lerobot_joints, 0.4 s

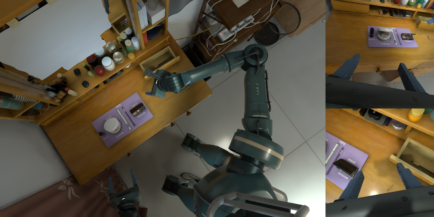R joints 75 71 -83 116 -117 63 39, 494 -302 104, 49 7 -87, 19 -98 3, 74. L joints 10 25 -12 134 -135 78 -7, 432 113 135, 58 -57 -58, -71 -71 -1, 86. Torso joints 314. Base. Camera 358 -130 1097, 4 -10 -99, -91 -43 1
{"right_j1.pos": 74.9, "right_j2.pos": 70.7, "right_j3.pos": -83.0, "right_j4.pos": 116.0, "right_j5.pos": -117.3, "right_j6.pos": 62.6, "right_j7.pos": 39.3, "right_grip.pos": 68, "left_j1.pos": 9.6, "left_j2.pos": 25.3, "left_j3.pos": -11.8, "left_j4.pos": 134.1, "left_j5.pos": -135.3, "left_j6.pos": 78.4, "left_j7.pos": -7.0, "left_grip.pos": 78, "t1.pos": 314.3, "forward.pos": 0.0, "left.pos": 0.0, "turn_left.pos": 0.0}

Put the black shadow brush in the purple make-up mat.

{"right_j1.pos": 73.8, "right_j2.pos": 77.2, "right_j3.pos": -81.4, "right_j4.pos": 101.0, "right_j5.pos": -91.2, "right_j6.pos": 56.8, "right_j7.pos": -11.5, "right_grip.pos": 37, "left_j1.pos": 9.7, "left_j2.pos": 25.3, "left_j3.pos": -11.9, "left_j4.pos": 134.2, "left_j5.pos": -135.4, "left_j6.pos": 78.5, "left_j7.pos": -7.0, "left_grip.pos": 78, "t1.pos": 314.3, "forward.pos": 0.0, "left.pos": 0.0, "turn_left.pos": 0.0}
